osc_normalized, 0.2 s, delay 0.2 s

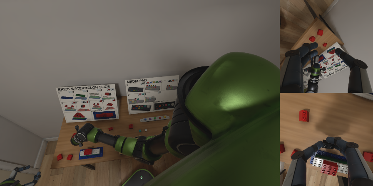R 553 44 921, 27 -8 -96, -27 -96 0, 16, tips 0 -16 144, 12 8 143, -12 25 147. L 523 310 1045, 49 -42 -77, 87 19 45, 45, tips 0 32 145, 12 -30 147, -12 -31 147. Base. Camera 88 -50 1815, 45 -42 -79, -68 -74 0

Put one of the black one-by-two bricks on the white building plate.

[-0.033, -0.003, 0.070, -0.204, -0.213, 0.300, 0.99, 0.000, 0.000, 0.000, 0.000, 0.000, 0.000, 0.000, 0.011, 0.006, 0.000, 0.000, 0.000, 0.000, 0.000, 0.000, 0.29, 0.000, 0.000, 0.000, 0.000, 0.000, 0.000, 0.000, 0.000, 0.000, 0.000, 0.000, 0.000]
